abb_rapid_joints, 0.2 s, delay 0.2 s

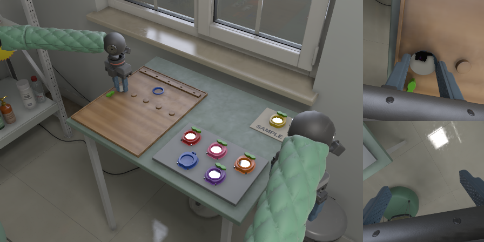R joints 110 65 -95 92 99 -102 28, 774 -525 269, 0 0 -100, 0 -100 0, 110. L joints 86 60 -89 101 87 -87 58, 781 396 28, -1 0 -100, 30 -95 0, 42. Torso joints 517. Camera 274 -820 995, 41 62 -67, 82 -57 -2
T_ROB_R: MoveAbsJ [109.8,65.3,-95.2,92.5,98.7,-101.9,27.8], vmax, fine, tool0;
T_ROB_R: g_MoveTo 110.0;
T_ROB_L: MoveAbsJ [86.1,60.2,-89.5,100.8,87.5,-87.4,58.3], vmax, fine, tool0;
T_ROB_L: g_MoveTo 42.4;
Set_torso [516.9];

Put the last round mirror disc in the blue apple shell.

T_ROB_L: MoveAbsJ [87.4,59.9,-88.3,101.3,88.5,-89.6,59.1], vmax, fine, tool0;
T_ROB_L: g_MoveTo 38.9;
